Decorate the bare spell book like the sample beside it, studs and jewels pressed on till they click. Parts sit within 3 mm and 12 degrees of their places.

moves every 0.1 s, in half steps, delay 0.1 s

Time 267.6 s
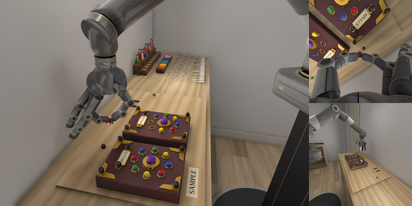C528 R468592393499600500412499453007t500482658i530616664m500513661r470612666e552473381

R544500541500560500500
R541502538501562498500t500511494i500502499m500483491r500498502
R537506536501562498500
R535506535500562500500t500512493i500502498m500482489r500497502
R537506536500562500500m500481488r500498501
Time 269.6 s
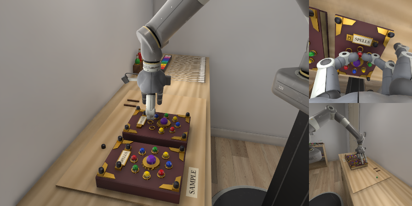C528 R499604422500600501503499600007t500482659i530600673m500513661r470600674e556474369

R499502502499500502500
R500500500i500497502m500471478r500498501
hold
Rt500520486i500498501m500470478r500498501
Ri500508496m500470477r500508496
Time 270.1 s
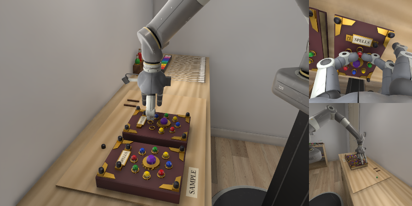C528 R499605422499600500503500600007t500482659i530597675m500513661r470598675e556474369

Ri500518489r500518489
Ri500518489
Ri500517488r500517488
Ri500513490r500515488
hold
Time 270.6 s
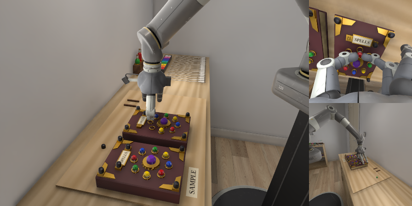C528 R499605422499600500503500600007t500482659i530617663m500513661r470617663e556474369

Ri500507495
hold
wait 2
R500504500
R498510499499500497500
R498514499
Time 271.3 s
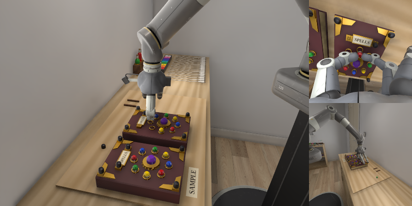C528 R499605422499600500503500600007t500482659i530626656m500513661r470626656e556474369

R498516499
R500516500e493512495
R500518500
R500520500
R502522501
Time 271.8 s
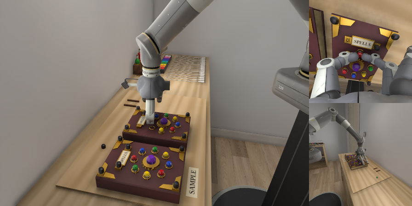C528 R498609422501600500503500600007t500482659i530626656m500513661r470626656e553478369

R502524501
R502524501
Rt500518488
R501520498t500518489
R501508498
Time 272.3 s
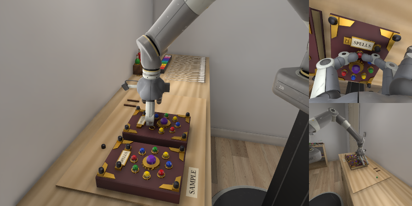C528 R498611422500600500503500600008t500481658i530626656m500513659r470626656e552479370

R501496498
R501494498
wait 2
Rt500514491m500477484
Rt500505497m500491495
Rt500499500m500501500
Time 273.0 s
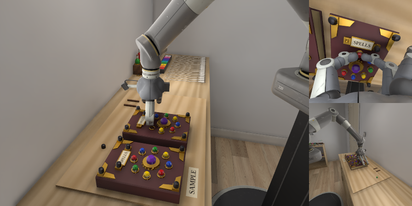C528 R498610423501600500503500600007t500481659i530626656m500512660r470626656e553478369

R501498498t500498500m500502500
Rt500496500m500504500
Rt500494500m500505500
Rm500507500r500499501
Rt500498499i500499501
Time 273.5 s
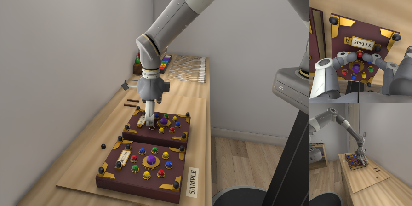C528 R498610422501600500503500600015t500477659i530626656m500516660r470626656e553478369

hold
hold
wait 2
R500496500
R502486501
R502476507
